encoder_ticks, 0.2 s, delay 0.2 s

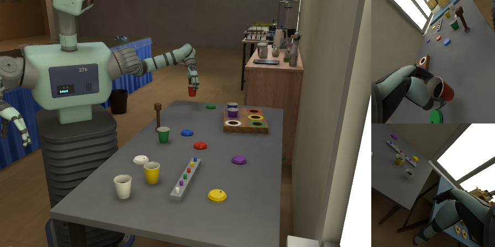R joints 56 72 -22 115 107 -91 43, 510 -237 215, 0 0 -100, 82 57 0, 81, tips 13 -10 103, 18 89 104, 3 90 105. L joints -53 30 86 86 146 -120 -30, -61 639 132, 0 0 -100, -100 5 0, 40, tips 13 -13 104, 20 -66 105, 5 -65 105. Torso joints 187. Base. Camera 1475 -204 575, -83 43 -35, 46 89 0
2686,2869,1794,3360,3265,1012,2536,81,13,-10,103,18,89,104,3,90,105,1443,2391,3027,3027,3705,687,1702,40,13,-13,104,20,-66,105,5,-65,105,187,0,0,2048

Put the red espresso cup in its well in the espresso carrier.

2687,2869,1794,3360,3265,1012,2536,81,13,-10,103,18,89,104,3,90,105,1487,2467,3038,3006,3611,753,1795,25,14,-25,102,19,-60,104,6,-60,104,187,0,0,2048
